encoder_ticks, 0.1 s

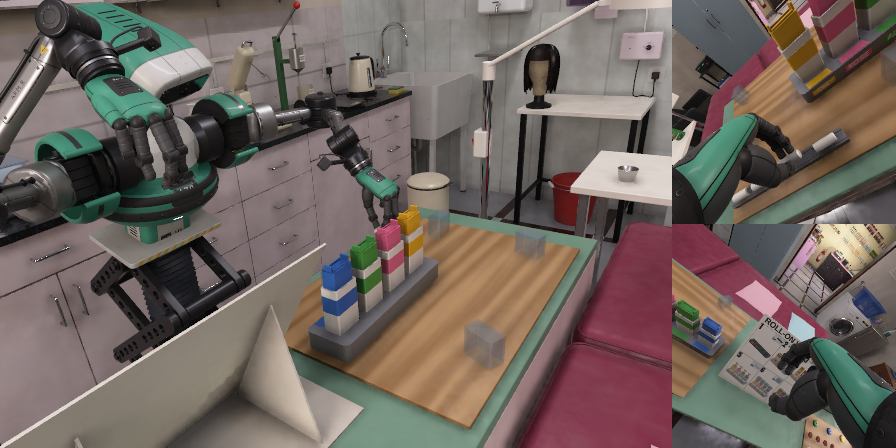R joints 113 57 -51 99 77 -107 35, 522 -281 359, 1 0 -100, 100 -1 1, 38, tips 15 20 125, 24 73 125, 6 73 126, -10 41 66, -21 39 59. L joints 103 78 -92 125 58 -64 55, 517 263 58, 1 0 -100, -100 1 -1, 8, tips 15 -35 124, 24 -58 125, 6 -58 125, -10 -40 58, -21 -40 53. Torso joints 161. Base. Camera 1114 -637 546, -58 71 -40, 79 60 -9
3330,2695,1470,3177,2919,833,2451,38,15,20,125,24,73,125,6,73,126,-10,41,66,-21,39,59,3215,2932,1002,3473,2711,1322,2671,8,15,-35,124,24,-58,125,6,-58,125,-10,-40,58,-21,-40,53,161,0,0,2048

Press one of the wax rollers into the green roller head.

3332,2694,1470,3175,2919,832,2450,38,15,21,125,23,73,125,6,73,126,-10,41,66,-21,39,60,3313,2887,987,3476,2771,1256,2688,0,17,-54,117,22,-48,122,6,-47,121,-10,-41,57,-21,-40,52,160,0,0,2048
